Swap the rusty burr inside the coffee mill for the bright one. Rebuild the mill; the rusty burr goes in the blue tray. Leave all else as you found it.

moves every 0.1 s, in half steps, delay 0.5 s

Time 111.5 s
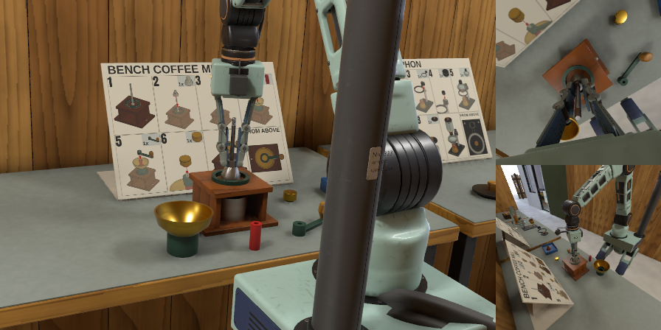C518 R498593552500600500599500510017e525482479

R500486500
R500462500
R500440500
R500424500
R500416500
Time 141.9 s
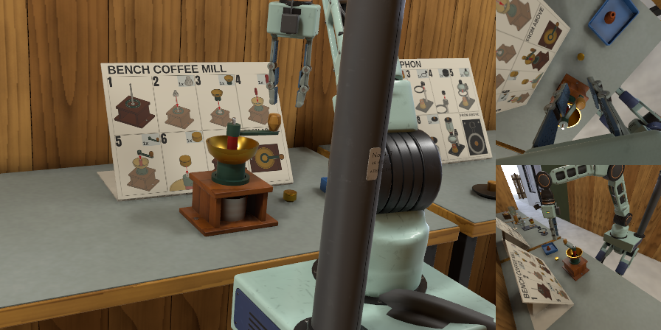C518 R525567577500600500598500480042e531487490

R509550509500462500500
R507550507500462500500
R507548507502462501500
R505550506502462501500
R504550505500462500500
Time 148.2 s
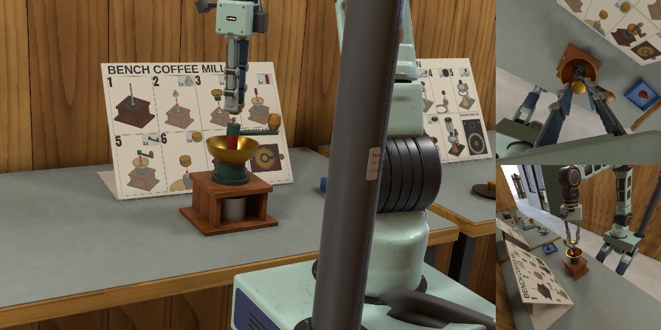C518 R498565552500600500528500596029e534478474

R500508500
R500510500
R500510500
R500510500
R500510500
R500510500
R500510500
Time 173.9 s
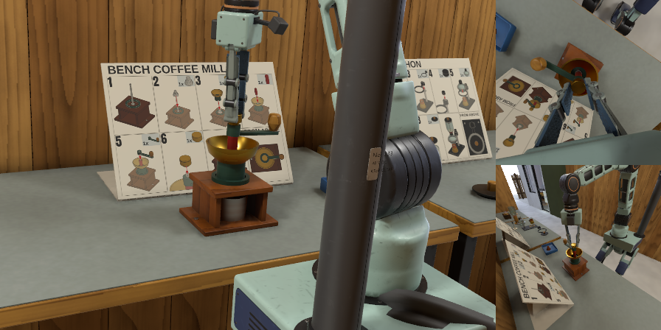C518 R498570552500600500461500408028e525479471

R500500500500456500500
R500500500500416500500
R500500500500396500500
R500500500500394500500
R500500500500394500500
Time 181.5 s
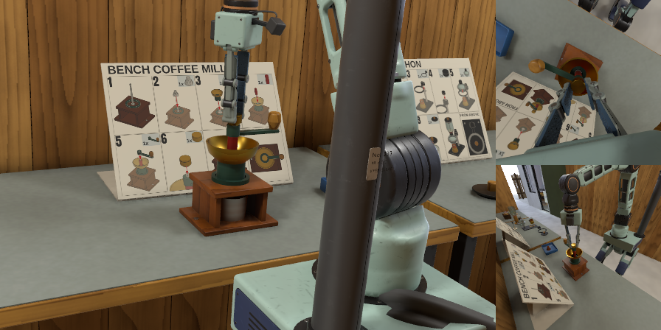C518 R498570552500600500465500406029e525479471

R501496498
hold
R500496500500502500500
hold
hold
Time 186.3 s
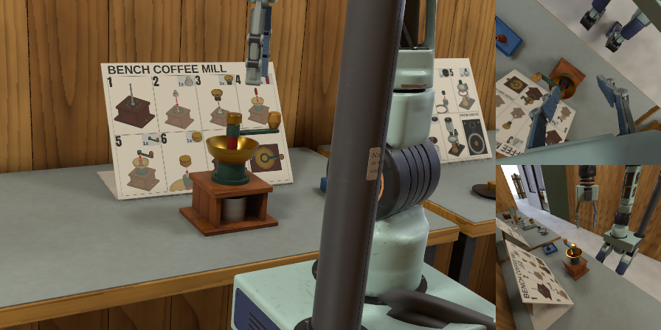C518 R508547531500600500485500401080e542472450

hold
hold
hold
hold
hold
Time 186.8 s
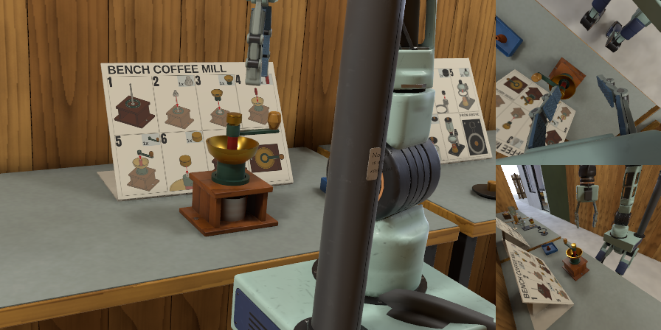C518 R508547531500600500485500401080e542472450

done
